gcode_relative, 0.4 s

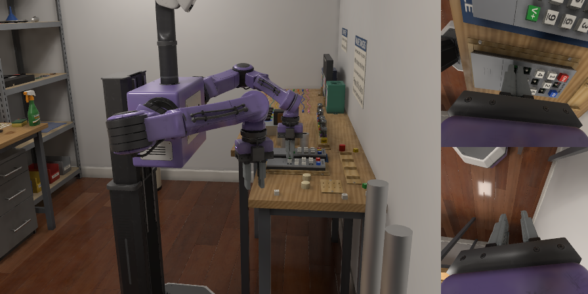R 373 -308 143, 0 0 -100, 92 38 0, 28. L 441 245 52, 0 0 -100, 100 2 0, 5. Base. Camera 524 -1441 589, -20 94 -29, 98 20 -3

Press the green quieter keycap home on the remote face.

T2 G91 G1 X0.1 Y0.7 Z3.8 A0.0 B0.0 C0.0 S7.7
